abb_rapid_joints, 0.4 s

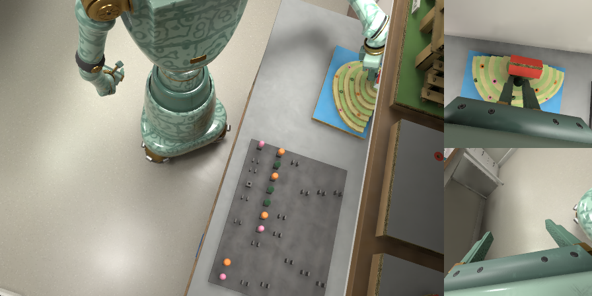R joints -2 21 -98 29 -83 51 26, -215 -260 529, -81 25 -53, 53 71 -47, 110. L joints 7 65 7 112 85 -112 92, 434 524 972, 32 27 -91, 65 -76 0, 19. Torso joints 342. Base. Camera 759 -320 1945, -27 24 -93, 42 90 11
T_ROB_R: MoveAbsJ [-2.0,20.8,-97.9,29.4,-83.5,50.8,26.3], vmax, fine, tool0;
T_ROB_R: g_MoveTo 110.0;
T_ROB_L: MoveAbsJ [7.1,65.4,7.0,112.2,84.5,-111.6,92.0], vmax, fine, tool0;
T_ROB_L: g_MoveTo 19.1;
Set_torso [341.5];
Set_base [0.0,0.0,0.0];

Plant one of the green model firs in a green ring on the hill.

T_ROB_R: MoveAbsJ [-2.0,20.8,-97.9,29.4,-83.5,50.8,26.4], vmax, fine, tool0;
T_ROB_L: MoveAbsJ [7.6,65.5,6.3,111.8,84.9,-111.8,92.0], vmax, fine, tool0;
T_ROB_L: g_MoveTo 34.1;
